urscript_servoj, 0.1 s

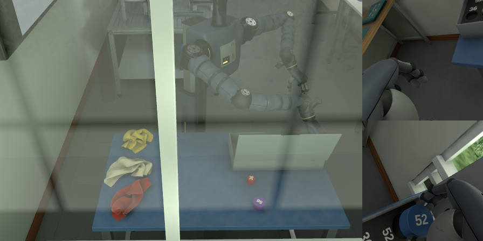R joints 74 7 -92 64 41 -70 80, 667 0 116, 0 0 -100, 98 -19 0, 45, tips 15 16 124, 24 76 125, 6 76 125, -10 43 56, -22 42 51. L joints 66 82 -91 140 32 -62 74, 397 281 163, 0 0 -100, -100 1 0, 60, tips 15 -9 124, 24 -84 125, 7 -85 125, -10 -40 66, -21 -39 60. Torso joints 761. Base. Camera 1127 -1390 1272, -56 57 -60, 72 69 -2
servoj([1.2977, 0.1195, -1.6129, 1.1195, 0.7098, -1.2132, 1.3935]) # right
rq_move(135) # right
set_thumb([0.015, 0.016, 0.124]) # right
set_index([0.024, 0.076, 0.125]) # right
set_middle([0.006, 0.076, 0.125]) # right
set_ring([-0.010, 0.043, 0.056]) # right
set_little([-0.022, 0.042, 0.051]) # right
servoj([1.1511, 1.4355, -1.5899, 2.4514, 0.5549, -1.0803, 1.2863]) # left
rq_move(95) # left
set_thumb([0.015, -0.009, 0.124]) # left
set_index([0.024, -0.084, 0.125]) # left
set_middle([0.007, -0.085, 0.125]) # left
set_ring([-0.010, -0.040, 0.066]) # left
set_little([-0.021, -0.039, 0.060]) # left
set_torso([0.761])
set_base([0.000, 0.000, 0.0000])

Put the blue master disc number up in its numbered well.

servoj([1.2966, 0.1160, -1.6128, 1.1137, 0.7059, -1.2097, 1.3938]) # right
rq_move(174) # right
set_thumb([0.017, 0.038, 0.119]) # right
set_index([0.023, 0.065, 0.123]) # right
set_middle([0.006, 0.065, 0.122]) # right
set_ring([-0.010, 0.044, 0.055]) # right
set_little([-0.021, 0.041, 0.051]) # right
set_index([0.024, -0.085, 0.125]) # left
set_ring([-0.010, -0.041, 0.066]) # left
set_base([0.000, 0.000, 0.0002])
